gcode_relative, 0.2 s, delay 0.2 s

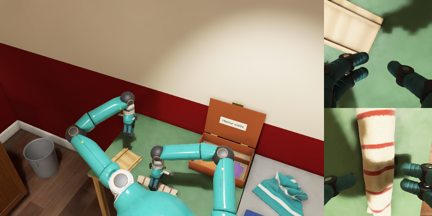R 303 169 47, -1 0 -100, -100 -8 1, 54, tips 0 -35 133, 12 35 135, -12 36 135. L 436 422 175, 1 0 -100, 97 26 1, 25, tips 0 21 145, 12 -20 146, -12 -21 146. Base. Camera -437 -284 1336, 65 38 -66, 51 -86 0

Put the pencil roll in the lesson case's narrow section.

T1 G91 G1 X-0.2 Y0.0 Z-14.0 A0.0 B0.1 C-0.5 S54.4
